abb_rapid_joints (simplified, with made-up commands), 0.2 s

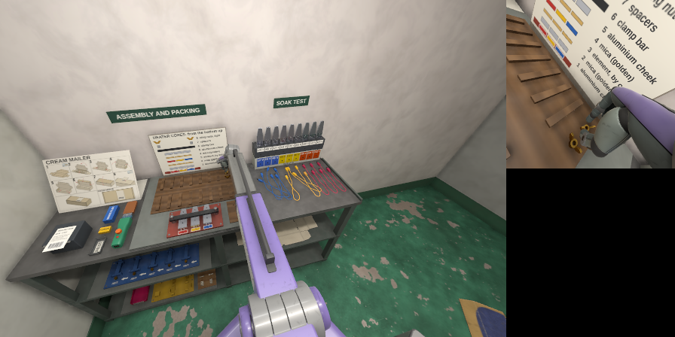R joints 28 87 283 15 -53 -26, 836 -352 878, -1 1 -100, 99 -13 -1, 3, tips 15 31 120, 16 62 122, 6 35 85, -8 31 77, -18 32 69. Torso joints 626. Base. Camera 21 113 1618, 59 -52 -62, -66 -75 0
MoveAbsJ [27.7,86.6,282.8,15.5,-53.0,-25.8], v10, fine, tool0;
g_MoveTo 2.9;
Set_thumb [15.3,30.6,120.5];
Set_index [15.9,61.6,122.1];
Set_middle [6.0,35.3,85.1];
Set_ring [-8.3,30.7,76.9];
Set_little [-17.9,32.0,69.1];
Set_torso [625.8];
Set_base [0.0,0.0,0.0];

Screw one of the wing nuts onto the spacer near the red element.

MoveAbsJ [27.3,86.1,304.3,10.4,-50.5,-17.1], v500, fine, tool0;
g_MoveTo 9.5;
Set_thumb [15.3,27.4,121.8];
Set_index [15.3,67.6,122.6];
Set_middle [5.9,36.7,86.8];
Set_ring [-9.3,31.1,78.3];
Set_little [-17.7,32.1,70.6];
Set_base [0.0,-0.1,0.0];
